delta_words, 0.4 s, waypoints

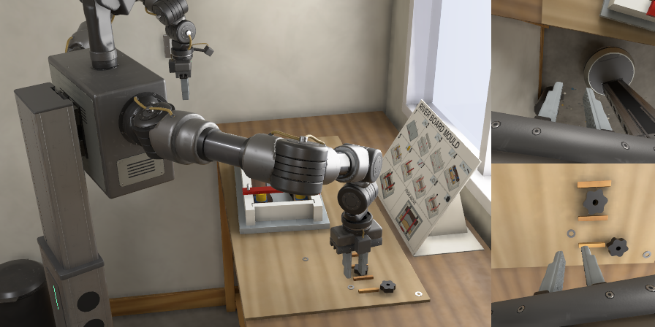R 222 953 1297, 0 100 0, 96 0 30, 26. L -220 768 2018, 0 100 0, 5 0 -100, 32. Base. Camera 1904, -2 45 89, 100 4 0

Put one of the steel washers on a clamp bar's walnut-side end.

R left 3 down 51 away 16 tipaway 0 L right 1 down 1 tipaway 0 B500500500
